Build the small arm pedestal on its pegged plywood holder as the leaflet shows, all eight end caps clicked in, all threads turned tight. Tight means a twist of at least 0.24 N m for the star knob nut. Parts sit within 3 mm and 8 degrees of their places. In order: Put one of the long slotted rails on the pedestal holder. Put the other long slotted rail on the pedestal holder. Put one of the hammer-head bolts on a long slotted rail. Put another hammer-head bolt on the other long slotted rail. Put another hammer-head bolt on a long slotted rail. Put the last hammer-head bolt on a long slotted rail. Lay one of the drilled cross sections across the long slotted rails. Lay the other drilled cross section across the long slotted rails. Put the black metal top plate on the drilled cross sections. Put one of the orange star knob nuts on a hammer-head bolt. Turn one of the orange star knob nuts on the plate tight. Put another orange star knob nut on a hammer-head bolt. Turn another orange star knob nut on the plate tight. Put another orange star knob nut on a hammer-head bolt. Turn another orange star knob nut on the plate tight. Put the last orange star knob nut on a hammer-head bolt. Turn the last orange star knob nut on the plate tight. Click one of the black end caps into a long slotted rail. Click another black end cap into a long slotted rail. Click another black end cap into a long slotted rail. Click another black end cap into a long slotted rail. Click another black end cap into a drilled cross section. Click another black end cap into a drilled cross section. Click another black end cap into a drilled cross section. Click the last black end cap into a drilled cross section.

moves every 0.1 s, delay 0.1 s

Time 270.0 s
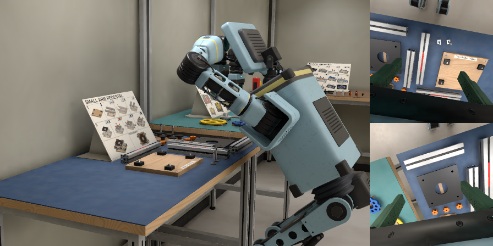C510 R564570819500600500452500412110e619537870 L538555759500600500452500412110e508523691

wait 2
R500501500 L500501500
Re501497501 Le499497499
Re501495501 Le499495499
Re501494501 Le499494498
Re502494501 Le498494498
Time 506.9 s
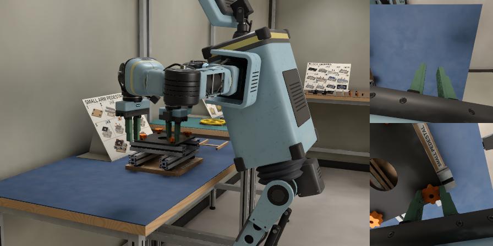C510 R490597705500600498578499437030e511533780 L459579624500600500438500421022e499528558

R500500500500536500500e500499499
R499500500500552500500
R499500500500557500500
R500500500500557500500
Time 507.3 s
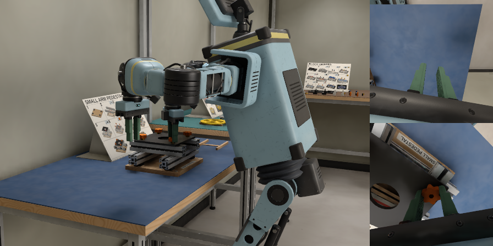C510 R490597705500600499520499402030e511534780 L459579624500600500438500421022e499527558

R500500500500557500500
R500500500500557500500
R500500500500558501500
R500500500500557501500
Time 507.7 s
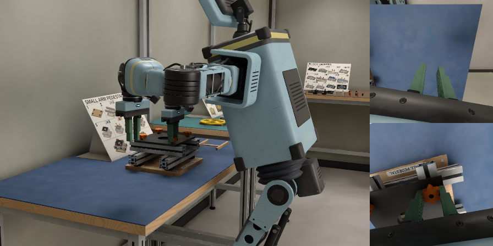C510 R490597705500600499438499422030e512536780 L459579624500600500438500421022e499527558

R499500500500557500500
R499500500500557500500
R500500500500557501500
R500500500500557501500
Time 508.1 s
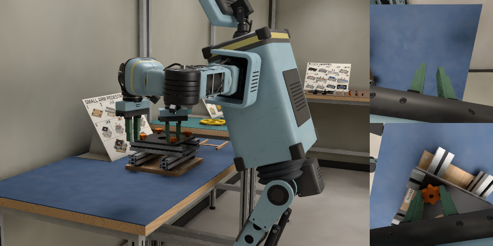C510 R490597705501600499400501508030e512540780 L459578624500600500438500421022e499527558

R500500500500558501500
R500500500501558501500
R500500501501557501500
R500500501500557501500
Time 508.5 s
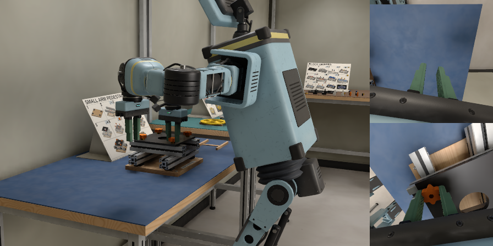C510 R490597705501600499434501575030e513543780 L459579624500600500438500421022e499527558

R500500501500557501500
R500500501501557501500
R500500501501557501500
R500500501501558501500
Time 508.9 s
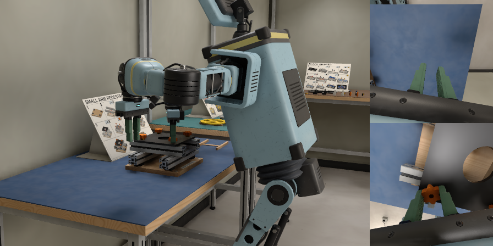C510 R490597705501600498525501597030e514548780 L459579624500600500438500421022e499527558

R500500501501557500500
R500500501501558500500e501507498
R500500501501559500500
R500500501501545500500
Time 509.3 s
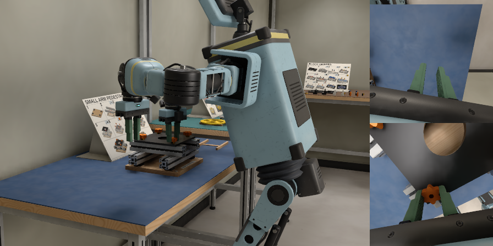C510 R490597705500600499585501553030e515552779 L459579624500600500438500421022e499527558

R500500501500522500500
R500500501500508500500
hold
hold
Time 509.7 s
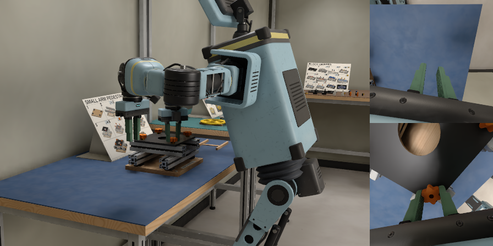C510 R490597705500600499592500538030e515553779 L459579624500600500438500421022e499527558

R500500500500503500516
hold
hold
hold
R501495500
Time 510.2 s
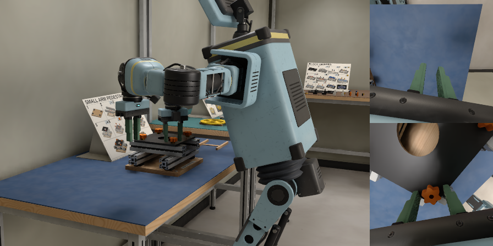C510 R490597705500600499593500536046e515553779 L459579624500600500438500421022e499527558

R501485500e496489500
R499478507502498501500e494473505
R497476518506494502500e495461511
R495479534509491504500e502460520
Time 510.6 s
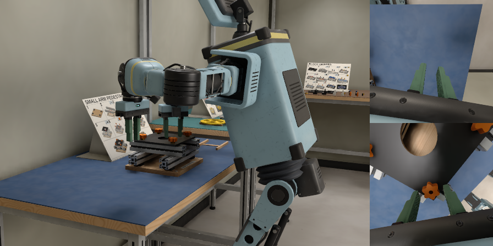C510 R490591708499600501592501538046e513542781 L459579624500600500438500421022e499528558

R494486550511489505500e510461531
R493491560511489505500e518470538
R493495564510490505500e524483540
R492499562508491505500e528491539
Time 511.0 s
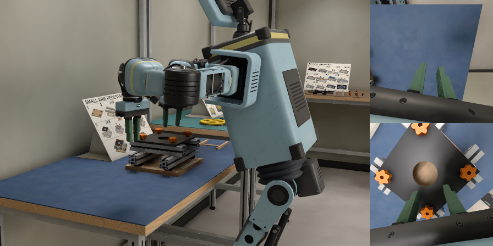C510 R487585730490598516585500553046e520530797 L459579624500600500438500421022e499527558

R493504561507492504500e531494538
R493505561507493505500
R493507561506493505500
R493508561506493505500
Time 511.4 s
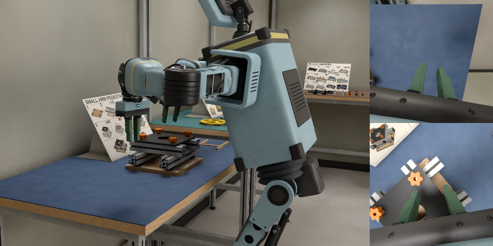C510 R484587757480595524578500563046e536528813 L459579624500600500438500421022e499528558

R493510560506493505500
R493511560505494504500
R492512560505494504500
R493513560505494505500
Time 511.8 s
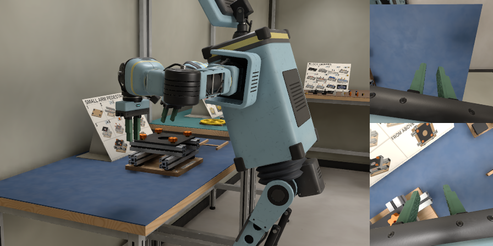C510 R481591784471591529571500570046e553530824 L459579624500600500438500421022e499528558

R493514559505494506500
R493516558505493506500
R493517558504493505500
R493517558504494506500e524504506
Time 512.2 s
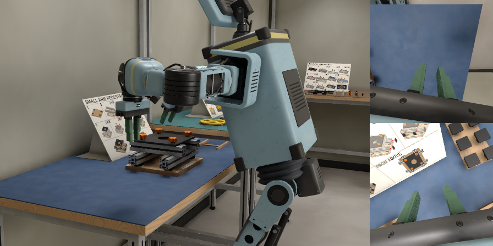C510 R478598810461586532563500577046e567534829 L459578624500600500438500421022e499528558

R492518558505494507500e520504504
R492519556504493506500e514507502
R493521555503493506500e509508501
R493521551503495505500
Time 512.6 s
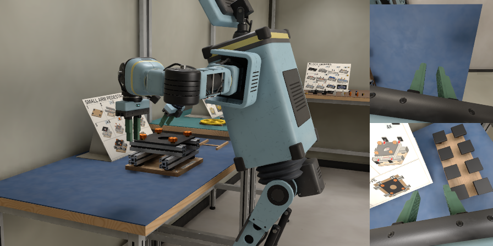C510 R474606836450580533555500583046e574536830 L459578624500600500438500421022e499527558

R494518541502497504500
R496512527501498503500
R498505511
R498501501
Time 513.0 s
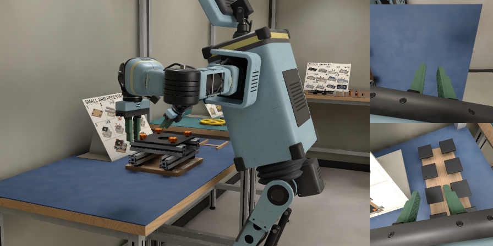C510 R473613852445577533551500586046e573539829 L459579624500600500438500421022e499527558

hold
hold
R500500500
R500502500
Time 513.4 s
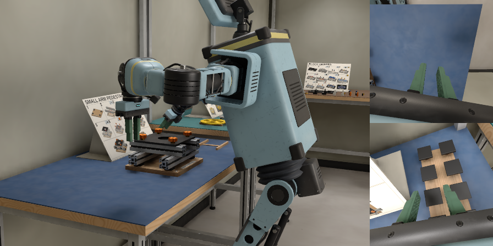C510 R472613851445577533551500586046e573539829 L459579624500600500438500421022e499527558

R498511500
R496520500
R497521500
R499516500500499501500
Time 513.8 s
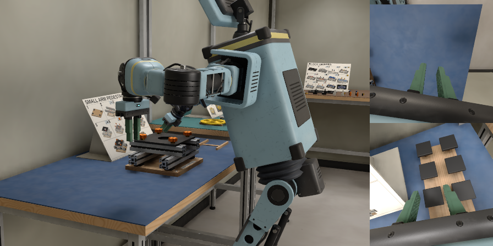C510 R471620851445577533551500586046e570542828 L459579624500600500438500421022e499527558

R500508500
R500503500500500500500
hold
R500500500500500500460
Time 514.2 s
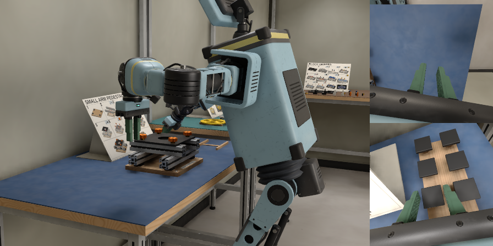C510 R471622851444576532551501586046e570544828 L459579624500600500438500421022e499527558

R500500500500500500460
R500500500500500500460
R500500499500500500490
R500500499500500500490
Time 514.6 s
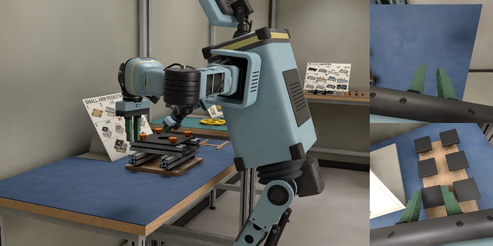C510 R471622851444576532551501586039e570544828 L459579624500600500438500421022e499527558

R500500500500500500490
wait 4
R500496500
R500491500e501492502
R500486500
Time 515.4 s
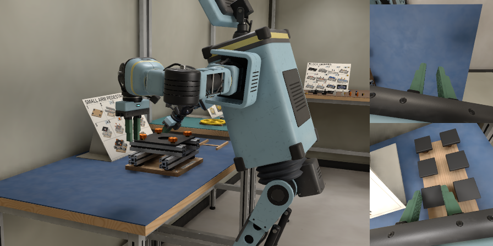C510 R471621851444576532551501586039e570542828 L459579624500600500438500421022e499528558

R501484500499501499500
R503485497496506494500
R504487492492512489500
R507490484487519484500
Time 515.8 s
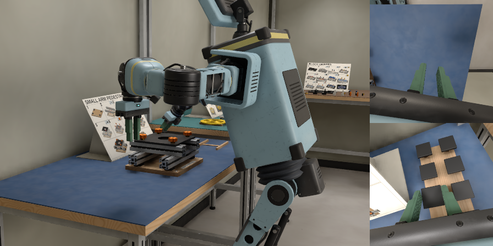C510 R472614850453582532558501581039e569538829 L459578624500600500438500421022e499528558

R510492475482525480500
R512494464478527479500
R513495455475528481500
R513496448472529484500
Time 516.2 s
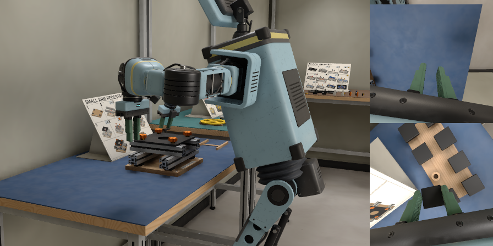C510 R477612838486597518583501556039e557535825 L458579624500600500438500421022e499528558

R512497442470530486500e486503493
R511499438470529490500e497506498
R509498435469529493500
R509501436467529497500
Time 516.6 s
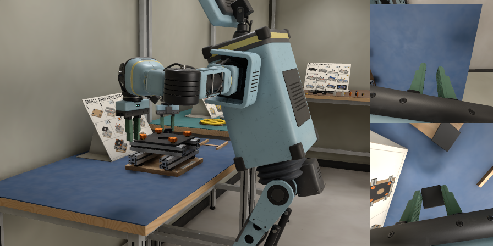C510 R482610813503597476599501515039e556538824 L458579624500600500438500421022e499528558

R506500437468529501500
R505501445471526503500
R503502453475523505500
R503505460480519506500
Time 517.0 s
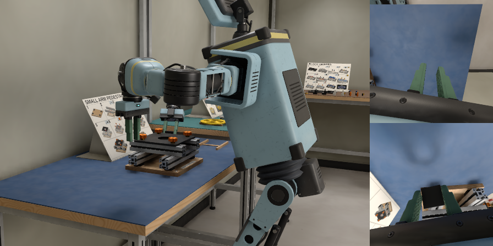C510 R484610787484577439597500474039e569547827 L459578624500600500438500421022e499528558

R503507467486514505500
R501505482492508503500
R500502494
hold
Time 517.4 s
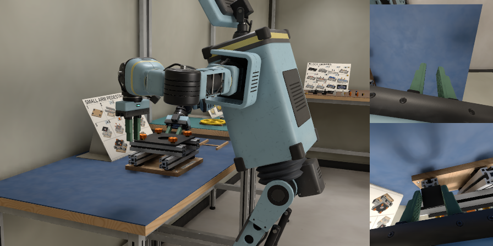C510 R485612776468564430591499458039e574551827 L459578624500600500438500421022e499528558

hold
hold
hold
R499507500
R499513500
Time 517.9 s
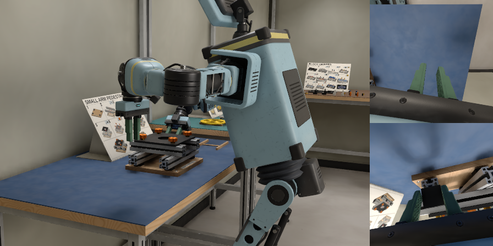C510 R485613776468564430591499458039e574551827 L459578624500600500438500421022e499528558

R499514500500501501500
R498512500
R498508498
R497503496
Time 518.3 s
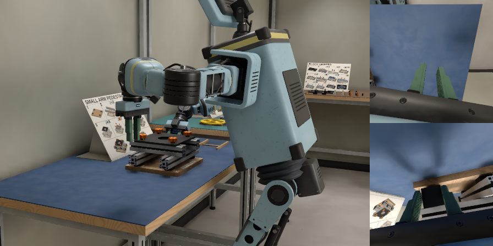C510 R484618775467564430590500457039e573554826 L459579624500600500438500421022e499528558

R497500494
R497500494
R499500496
hold
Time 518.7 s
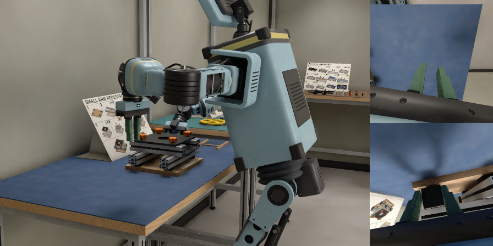C510 R483618773467564431590500457039e572554825 L459578624500600500438500421022e499528558

R500500500
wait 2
R499500497
R497500495
R497501494
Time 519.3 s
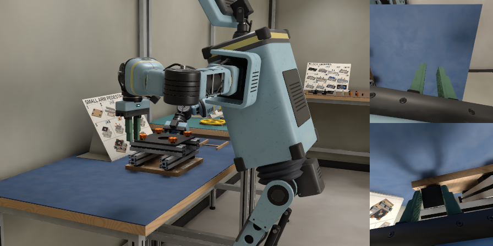C510 R483618772467564431590500457039e571554825 L459579624500600500438500421022e499528558

R497502494
R496503490
R494504487
R494505487
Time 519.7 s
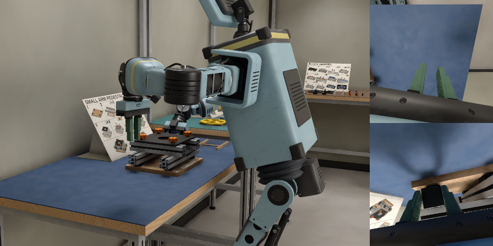C510 R482618772467564431590500457039e571554825 L459578624500600499438499421022e499528559

R495505488
R497503493
R499501497
R501500502
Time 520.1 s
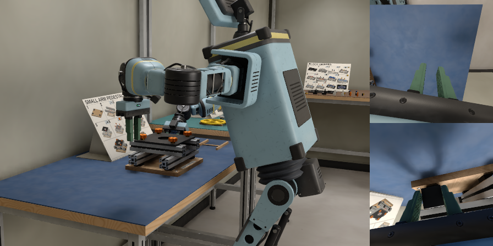C510 R482618772467564431590500457039e571554825 L459579624500600500438500421022e499528558

R503498506
R503498506
R503498506
hold
hold
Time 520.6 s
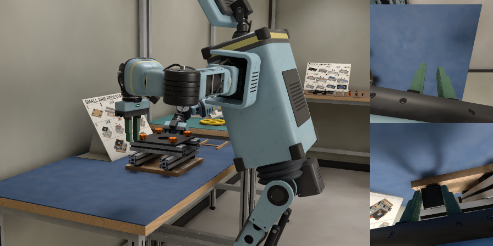C510 R482618772467564431590500457039e571554825 L458579623500600500438500421022e499528558

R501499503
R500500500500500500510
R500501500500500500509
hold
hold
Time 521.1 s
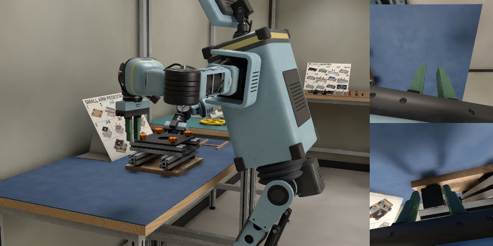C510 R483619772467564431590500457048e571555825 L459578624500600500438500421022e499528558

R500499500
R502493503
R504487507501499500500
R504485512506494498500
